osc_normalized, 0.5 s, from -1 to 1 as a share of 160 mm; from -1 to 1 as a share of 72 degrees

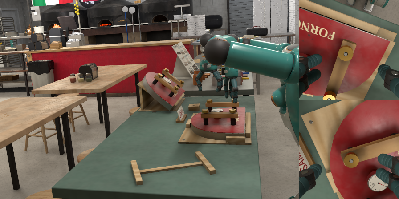R 470 -230 161, 0 0 -100, -96 27 0, 77, tips 0 -47 146, 12 48 146, -12 46 147. L 352 -25 163, 0 0 -100, -28 96 0, 79, tips 0 49 146, 12 -46 147, -12 -48 146. Base. Camera 286 1494 522, 27 -94 -22, -96 -26 -8

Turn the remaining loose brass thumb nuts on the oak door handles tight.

[0.000, -0.415, 0.414, 0.000, 0.000, 0.000, -0.27, 0.000, 0.000, 0.000, 0.000, -0.007, 0.007, 0.000, 0.000, 0.000, 0.008, 0.392, 0.410, -0.002, 0.000, 0.400, -0.26, 0.000, -0.008, 0.002, 0.000, 0.000, 0.000, 0.000, 0.000, 0.000, 0.000, 0.000, 0.000]
